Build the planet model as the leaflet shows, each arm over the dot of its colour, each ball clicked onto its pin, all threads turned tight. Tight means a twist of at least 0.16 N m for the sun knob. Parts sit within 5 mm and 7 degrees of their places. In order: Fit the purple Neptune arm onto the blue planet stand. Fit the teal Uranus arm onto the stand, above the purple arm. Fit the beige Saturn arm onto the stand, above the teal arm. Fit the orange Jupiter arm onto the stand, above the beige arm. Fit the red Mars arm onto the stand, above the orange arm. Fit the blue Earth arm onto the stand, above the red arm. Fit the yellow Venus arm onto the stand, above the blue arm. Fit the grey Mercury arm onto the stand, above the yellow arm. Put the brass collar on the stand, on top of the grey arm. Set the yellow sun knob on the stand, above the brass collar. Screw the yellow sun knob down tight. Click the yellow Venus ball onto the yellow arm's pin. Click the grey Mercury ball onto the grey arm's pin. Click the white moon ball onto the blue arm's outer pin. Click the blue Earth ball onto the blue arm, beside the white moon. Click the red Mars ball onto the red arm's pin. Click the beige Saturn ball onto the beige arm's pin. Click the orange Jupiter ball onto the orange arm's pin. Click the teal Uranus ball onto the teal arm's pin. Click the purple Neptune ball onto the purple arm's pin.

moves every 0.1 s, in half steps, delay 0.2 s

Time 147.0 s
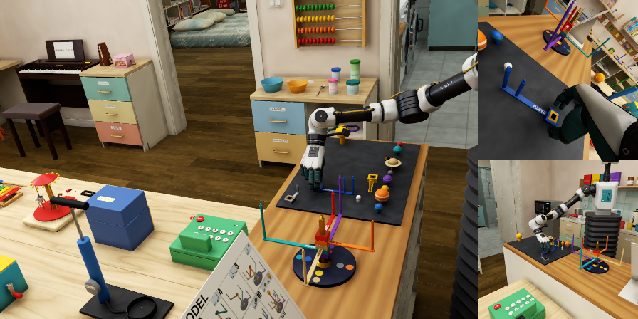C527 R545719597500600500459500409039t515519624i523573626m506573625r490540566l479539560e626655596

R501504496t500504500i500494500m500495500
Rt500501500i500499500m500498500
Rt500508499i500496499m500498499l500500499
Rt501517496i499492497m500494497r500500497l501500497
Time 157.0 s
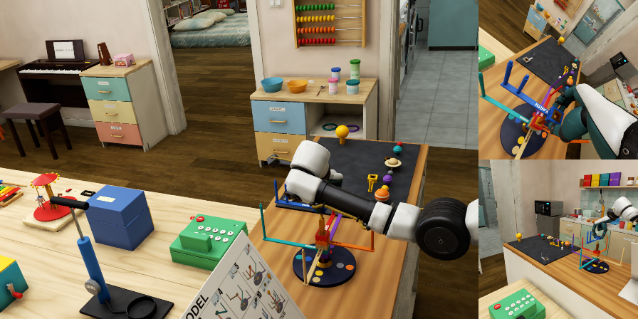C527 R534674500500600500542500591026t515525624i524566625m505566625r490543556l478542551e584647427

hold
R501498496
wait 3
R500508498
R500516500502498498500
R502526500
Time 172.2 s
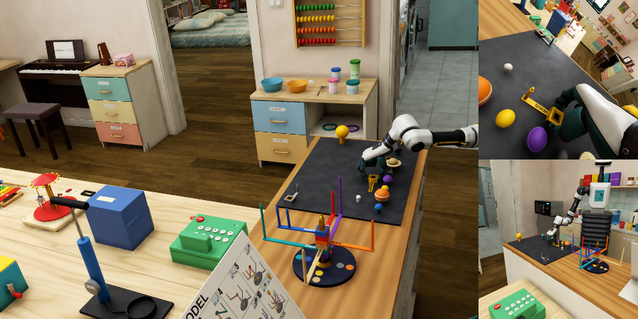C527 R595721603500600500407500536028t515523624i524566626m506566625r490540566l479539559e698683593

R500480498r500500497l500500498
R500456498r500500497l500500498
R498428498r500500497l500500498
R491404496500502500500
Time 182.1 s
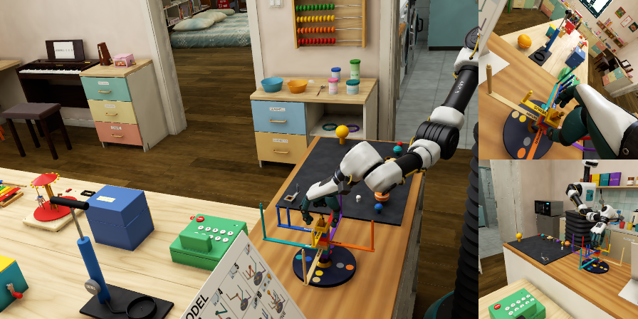C527 R534685500498600499410499544051t515514624i523580625m506580625r490540562l479539557e622653535

R498440532500484498500r500500502
R490460563500470498500l500500501
R483474590500456498500r500500502
R477492614500446498500r500501501
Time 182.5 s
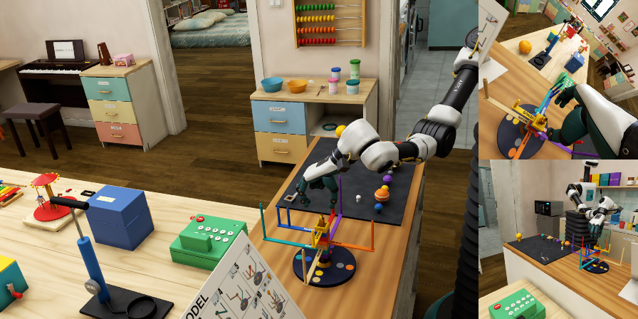C527 R533673506499600499406500534051t515514624i523580625m506580625r490539565l479539559e619654539

R475502624501440496500
R477514624501438496500
R478522620501438496500
R478530618500438498500
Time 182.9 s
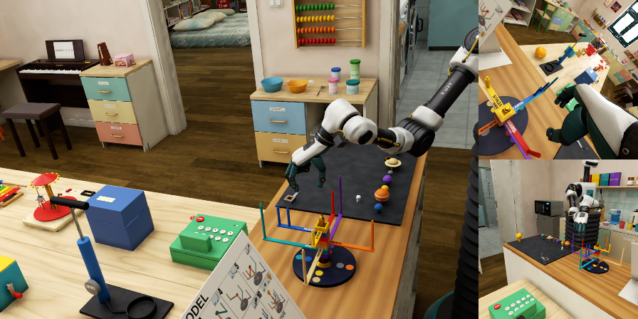C527 R528673527502600499400502500051t515514624i523580625m506580625r490540566l479539559e614662558

R478536618500440498500
R479544616501442496500
R479552614501444496500
R478562610500448498500
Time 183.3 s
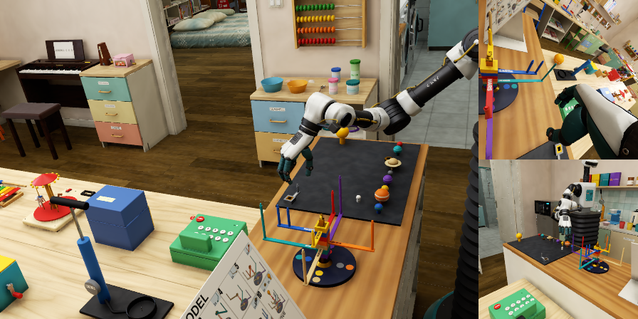C527 R523682554504600503412504453051t515514624i523580625m506580625r490540566l479539559e609657603

R479570604500452498500
R482578588500458498500
R485582570500466500500
R491578547500476500500
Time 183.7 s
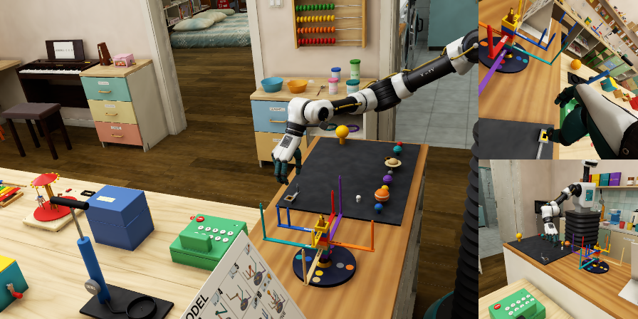C527 R520694573505600505431506428051t515514624i523580625m506580625r490540566l479539559e608648616

R497568528502484500500
R502546511
R504528503
R504510501
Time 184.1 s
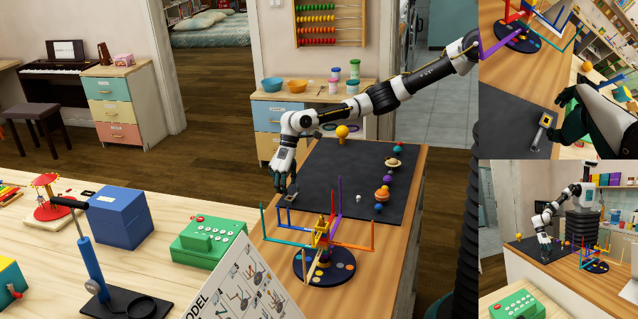C527 R518709582504600505443507418051t515514624i523580625m506580625r490540566l479539559e607649612

hold
R504496501
hold
hold
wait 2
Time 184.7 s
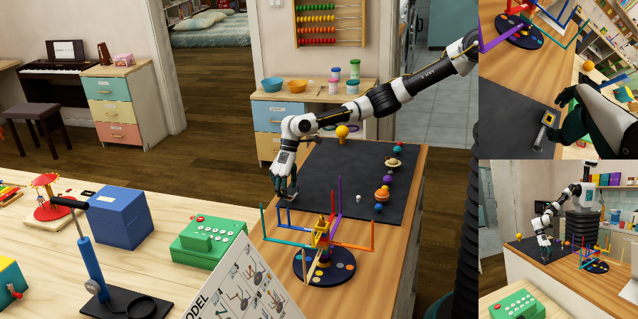C527 R518712582504600506443507418051t515514624i523580625m506580625r490540566l479539559e606650609

R504494501
hold
R504494499
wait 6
R504508501t500505500i500495500m500495500
R504520501
R506530503498500500500t500505500i500495500m500495500
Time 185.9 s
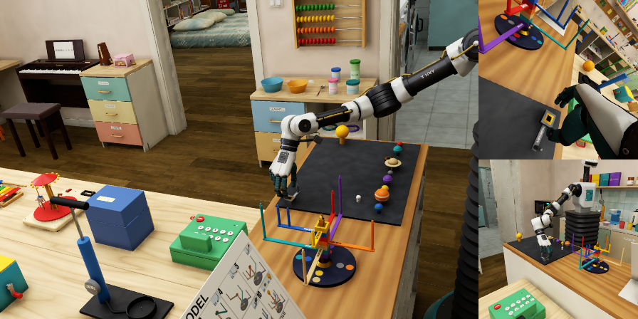C527 R518712582504600506443507418051t515514624i523580625m506580625r490540566l479539559e607650609

R504532503t500504500i500495500m500495500
R504526501t500503500i500495500m500495500
R504516499t500503500i500495500m500495500
R504504499t500503500i500495500m500495500
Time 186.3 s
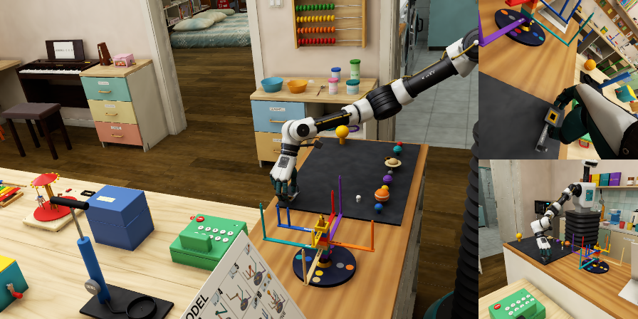C527 R518718583504600505443507418039t515519624i523574625m506574625r490540566l479539559e606651606

R506500499t500503500i500495500m500495500
Rt500504500i500495500m500495500
Rt500501500i500499500m500499500
R504496501t501509498i500497499m500496498r500500499l500500499
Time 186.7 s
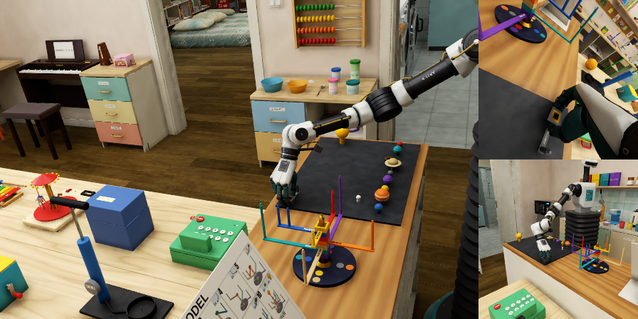C527 R518721583504600505443507418030t515522624i524568625m506568626r490540566l479539559e606652604

Rt501518496i499493498m500492497r500500497l501500497
Rt502523494i499490497m499489496
R504490499m499490496r500500497l501501497
R504478499t502523494i498488497m499488496r500500497l501500497
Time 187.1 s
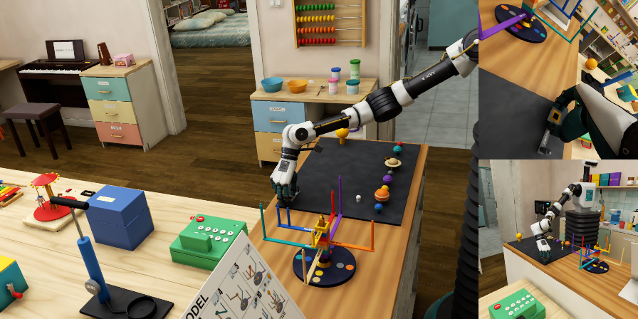C527 R518721583504600505443507418027t515524624i524566625m507566625r490540564l479539558e605652604

R504458499l500500498
R505432495500502502500r500500497l500500498
R507408483500508502500r500500497l500500498
R512394466500516500500
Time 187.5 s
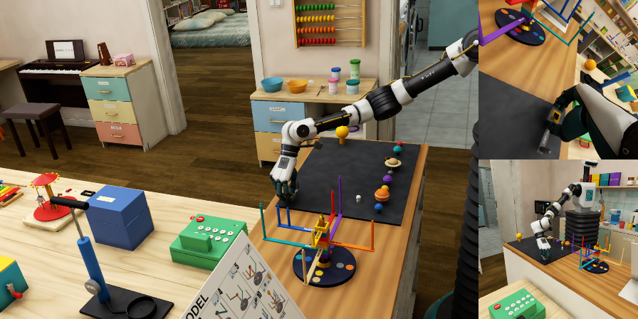C527 R518716583504600505443506418026t515524624i523566625m506566626r490540561l479539554e606651606

R516392446500526498500t501522493r500501498l500501498
R519398430500534500500
R521408418500540500500
R521412408500544500500r499501499l500501499
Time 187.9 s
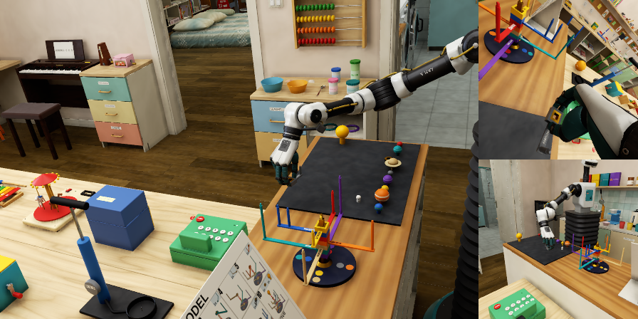C527 R520693573504600505430507429026t515524624i523566625m506566626r491541558l479540552e609648617

R522420402498546498500
R523430398500548498500
R523438394500552500500r500501499l500501500
R524444391500554500500
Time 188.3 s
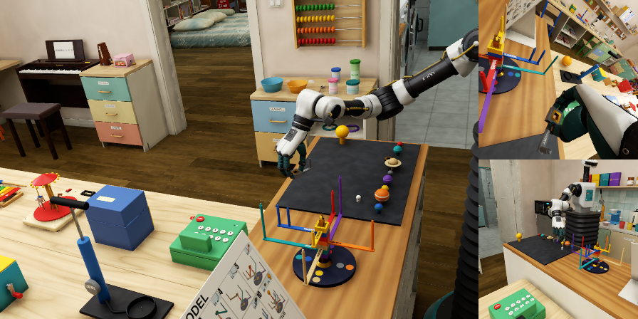C527 R523679556506600503413506451026t515524624i523566625m506566626r490541557l478541551e608653608

R525450387500554500500
R528456383502554498500
R530464381502556498500
R530474381502558498500
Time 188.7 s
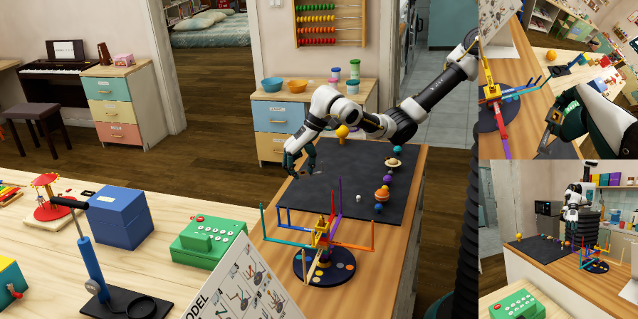C527 R527669534506600500401506486026t515524624i523566625m506566626r490542556l478542551e608660576

R529490387502554498500
R525504395502548500500
R521520416502538500500
R517532442500528500500
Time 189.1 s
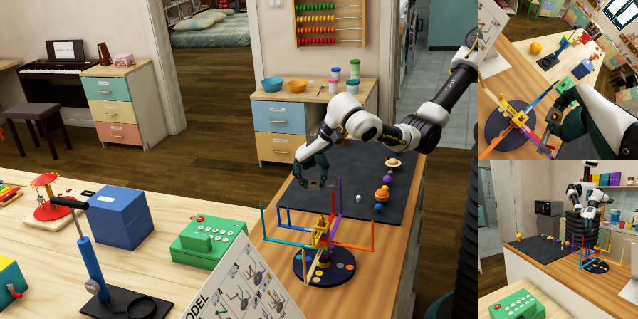C527 R532665511507600498403508525026t515524624i523566625m506566626r490542556l478542551e614653544

R510536467500518500500
R506528487
R505516497500502502500
hold
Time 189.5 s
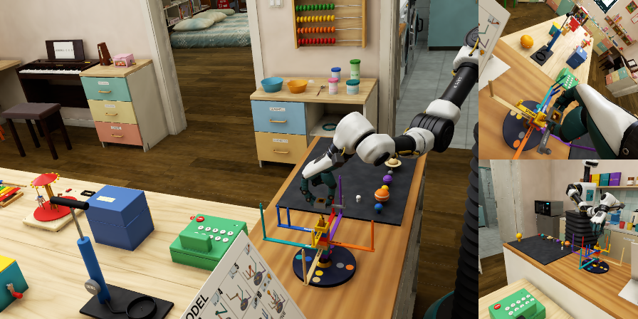C527 R534672500507600498410507542026t515524624i523566625m506566626r490542556l478542551e617647533

hold
hold
hold
hold
R502496500
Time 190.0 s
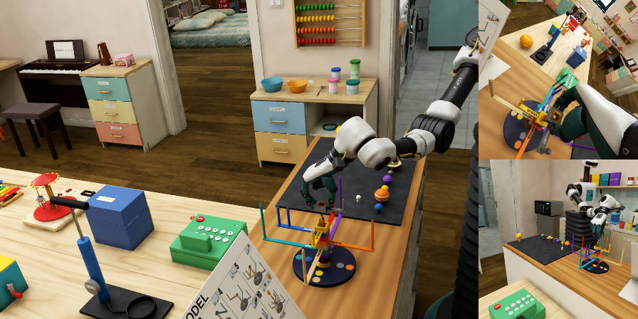C527 R534673500506600497410507542026t515524624i523566625m506566626r490542556l478542551e618648533

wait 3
R502504500500500502500
R502512500499498504500
R502522500
R502526498
